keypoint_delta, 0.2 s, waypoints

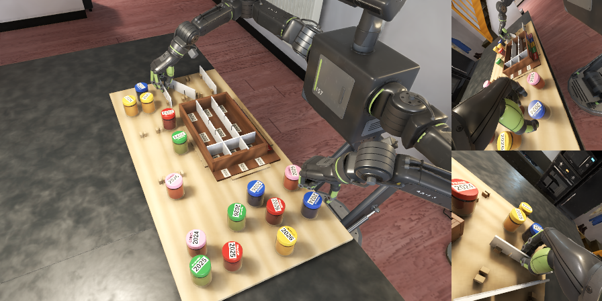R -234 709 1057, -8 100 -4, -91 -9 -41, 0, tips 15 38 124, 24 53 126, 6 54 125, -10 40 65, -21 40 59. L 227 645 514, 0 100 -1, 64 0 -77, 39, tips 15 -10 124, 15 -84 125, 6 -44 74, -10 -40 66, -21 -39 60. Base. Camera 759, 0 70 71, 100 0 0

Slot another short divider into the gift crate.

R501500499504501502496500498t501511495i498494498m499497498r500500497l500500498 L500500500503500497497500504t500500500i500500500m500501500r500500500l500499499 B500500500
